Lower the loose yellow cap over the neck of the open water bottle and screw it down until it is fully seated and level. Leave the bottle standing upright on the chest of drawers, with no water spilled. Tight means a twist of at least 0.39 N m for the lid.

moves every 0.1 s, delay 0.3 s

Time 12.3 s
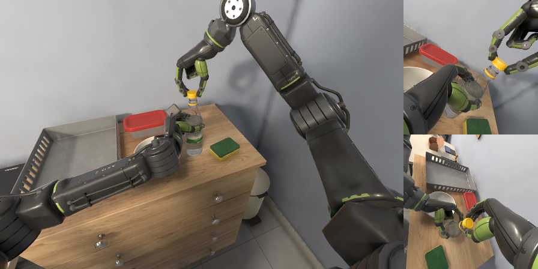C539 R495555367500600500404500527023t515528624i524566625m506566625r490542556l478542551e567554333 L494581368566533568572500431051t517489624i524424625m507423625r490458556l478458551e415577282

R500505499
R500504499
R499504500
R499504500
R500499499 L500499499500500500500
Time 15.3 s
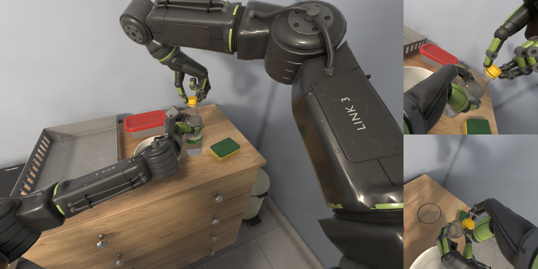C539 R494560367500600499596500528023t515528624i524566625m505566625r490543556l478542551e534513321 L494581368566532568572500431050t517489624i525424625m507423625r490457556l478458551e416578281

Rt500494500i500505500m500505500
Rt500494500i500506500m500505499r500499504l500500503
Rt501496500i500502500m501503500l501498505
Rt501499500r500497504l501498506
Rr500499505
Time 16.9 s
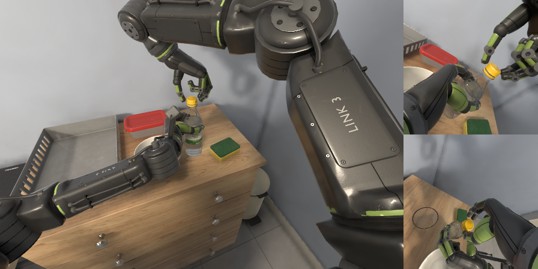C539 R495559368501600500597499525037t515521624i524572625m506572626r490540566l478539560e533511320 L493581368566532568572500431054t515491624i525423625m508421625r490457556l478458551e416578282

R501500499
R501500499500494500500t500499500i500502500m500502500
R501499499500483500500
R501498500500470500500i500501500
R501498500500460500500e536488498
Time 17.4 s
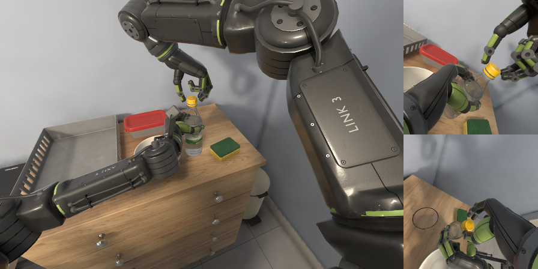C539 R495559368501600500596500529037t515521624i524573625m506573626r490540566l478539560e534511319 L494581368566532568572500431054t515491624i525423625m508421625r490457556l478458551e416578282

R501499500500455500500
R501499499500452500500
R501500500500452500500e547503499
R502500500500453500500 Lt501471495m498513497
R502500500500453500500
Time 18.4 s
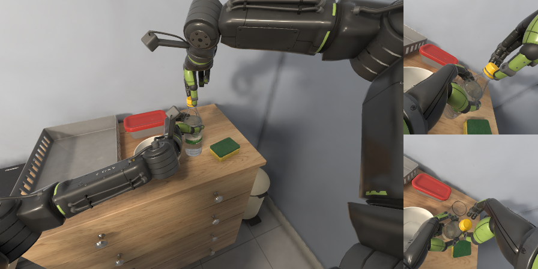C539 R495559367501600500455500589039t515520624i524574625m506574626r490540566l478539560e576516320 L493581368565532568572501431054t515491624i525423625m507420625r490457556l478458551e415578282

R500501500500457500500
R500500500500466501500
R500500500500479501500
R499499499500491500500
R499499498
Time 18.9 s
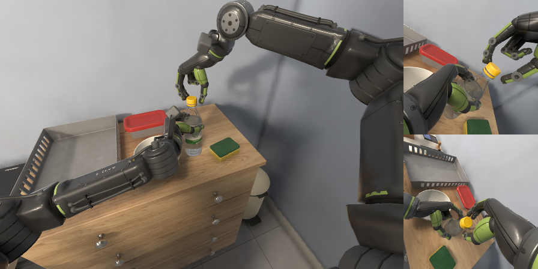C539 R495559368500600500408500538039t515520624i524574625m506574626r490540566l478539560e581528324 L493581368565532568572501431054t516490624i525423625m507420625r490457556l478458551e415578282

hold
hold
hold
hold
hold
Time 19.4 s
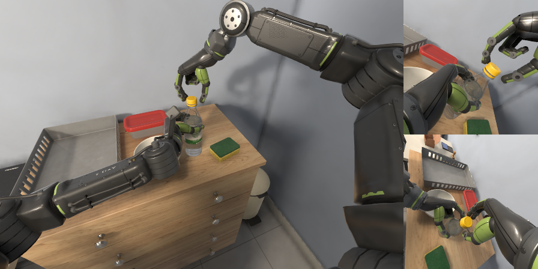C539 R495559368500600500405500531039t515520624i524574625m506574626r490540566l478539560e580529324 L493581368565532568572501431054t516490624i525423625m507420625r490457556l478458551e415578282

R499499499
Lt501472496i497516497m499514497
hold
hold
R497499496
R496499494t500506500i500495500m500494500
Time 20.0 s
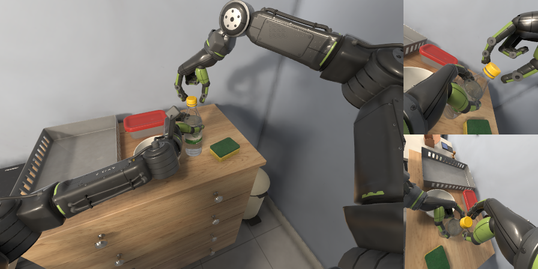C539 R495559368500600500405500531039t515520624i524574625m506574626r490540566l478539560e580529324 L493581368565532568572501431054t516491624i525423625m507420625r490457556l478458551e415578282

R497499495
Rt500505500i500495500m500494500
Rt500505500i500495500m500494500
Rt500499500i500495500m500494500
Rt500499500i500495500m500499499
Rt500509498i499497499m500495498
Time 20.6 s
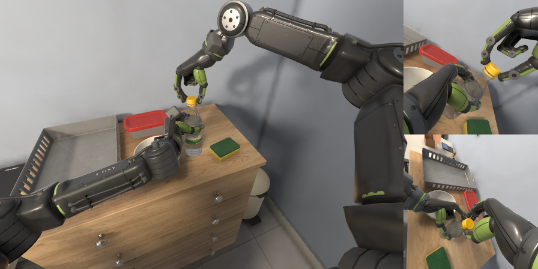C539 R494559366500600500405500531028t515525625i524568625m506568626r490540566l478539560e580528324 L493581368565532568572501431054t516491624i525423625m507420625r490457556l478458551e415578282

Rt502528492i498491497m499488495r500500498l501500498
Rt504540483i497484493m499481491r500500497
Rt504532488i498486495m499483493r500500497l501501497
R500499499500502500500r500500497
R500499499500513500500t503530488r500500497l501500497
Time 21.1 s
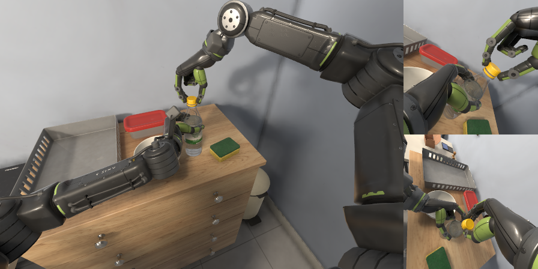C539 R494560366500600500405500531023t515527624i523565625m506566626r490540565l479539559e580528324 L493581368565532568572501431054t516491624i525423625m507420625r490457556l478458551e415578282

R499499499500526500500r500500497l500500498e504485492
R499498499501537500500
R499498499501544500500r500501497l500500498
R499498499500548500500
R498498499500551500500i498485495r500501498l500501498e472470494
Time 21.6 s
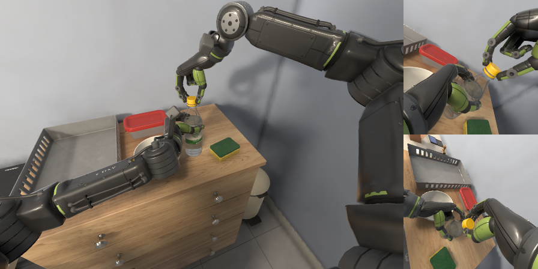C539 R494560366500600500417500555023t515528624i523565625m505566625r490540560l479540555e581523321 L493581368565532568572501431054t516491624i525423625m507420625r490457556l478458551e415578282

R498498499501552500500t503534485i498483494m500481491r500501498l500501498
R498498499501552500500t504538483i497481493m500479490
R499498499500543501500t505541480i497479492m500477489r500501499l500501499e460483498
R499497499500532501500r499501499 Lt502471496
R500497498500519500500t504536484i498482494m501480491l500501499
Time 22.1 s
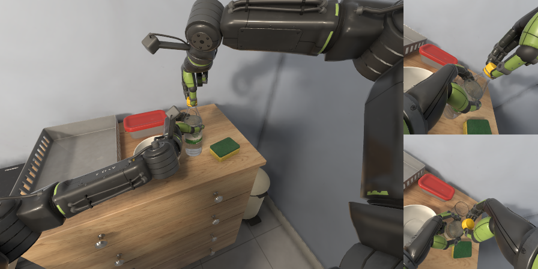C539 R494560366501600500503500600022t515528624i524565625m505566626r490542557l478541552e566509319 L493581368565532568572501431054t516491624i525423625m507420625r490457556l478458551e415578282

Rt503529489i497485495m501483493r500501499
hold
Rr500501500
R500498499500500500500
R500498499500506500500t504534486i497483494m499480491
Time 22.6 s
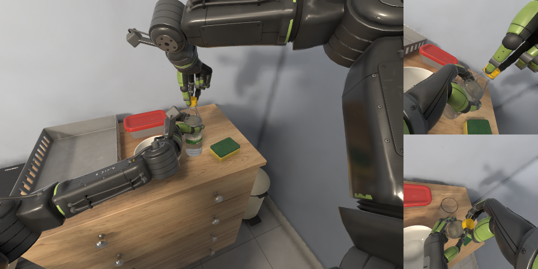C539 R494560366501600500534500594023t515528624i524565625m506566626r490543555l478542551e558506318 L493581368565532568572501431054t516491624i525423625m507421625r490457556l478458551e415578281

R500498499500514500500t505538483i497481493m499479490
R499498499500518500500m499478490
R499498499500518500500t504534485i498483494m499480491
R500498498500518500500t505534486
R500498498500518500500t507538483i497481493m499478490e482498498
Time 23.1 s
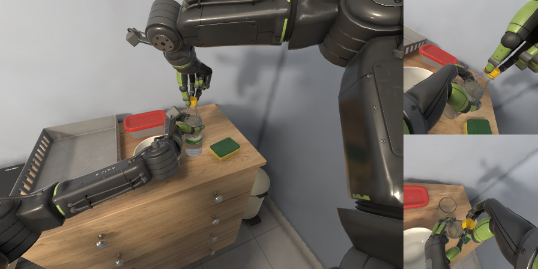C539 R494560366501600500547500588022t515528624i524565625m506566626r490543556l478542550e553506318 L493581368565532568572501431054t516491624i525423625m507421625r490457556l478458551e415578281

R500498499500515500500t509541480i496480492m499476488
R500497499500511500500
R501498499500509500500t511541480
R500498499500509500500t512541480m494475488
R500498498500509500500
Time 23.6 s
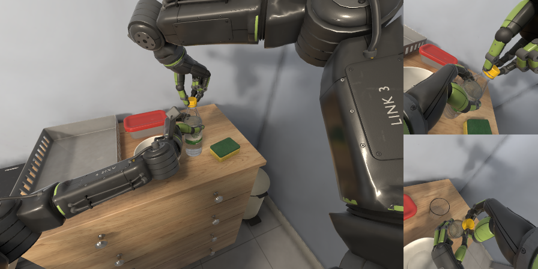C539 R494560366501600500571500570022t511528624i525563625m511567626r490543556l478542550e545506318 L494581368566532568572501430053t516490624i525423625m507421625r490457556l478458551e416578281

R500498499500508501500t514542479m492474487
R500498498500508500500
R500497498500508500500t514542479
R500497498500509500500
R500498498500509500500t515542478m492473486
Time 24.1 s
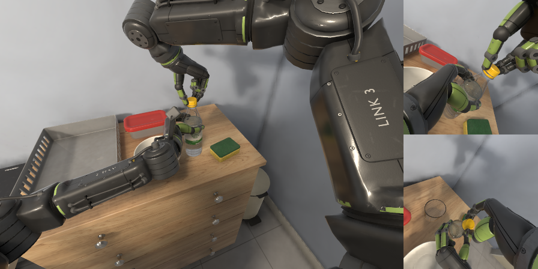C539 R494560366500600500582500557022t511528624i526562625m513567626r490543556l478542550e541507318 L494581367566532568572501430053t516490624i525424625m507421625r490457556l478458551e415578281

R500498498500509500500
R500498498500508500500t516542478
R500498499500507500500
R500497499500505501500t517542478
R500497499500504501500
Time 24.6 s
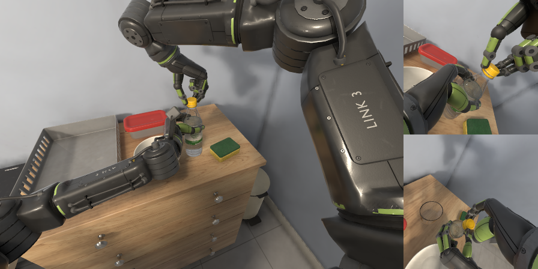C539 R494560366501600500589499545021t511528624i526562625m510567626r490543556l478542550e537509319 L494581367566532568571501430052t515490624i525424625m507421625r490457556l478458551e416578281

R500498499500504500500 Lt504472496i496514498
R500498499500504500500
R500498499500504500500
R501498499500504500500
R501498499500504500500t515542478
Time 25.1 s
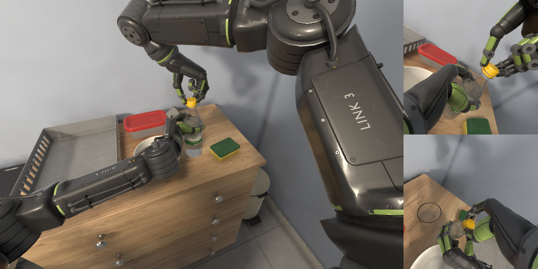C539 R494560366501600500592500538021t514528624i525562625m510567626r490543556l478542550e536510319 L494581367566532567571501430052t515489624i525424625m507421625r490457556l478458551e415578281

R500498499500504500500
R500498499500504500500
R500498499500504500500t516543477m495472485
R500499499500500500500 L500499499500500500500
Rt512541478m497473486
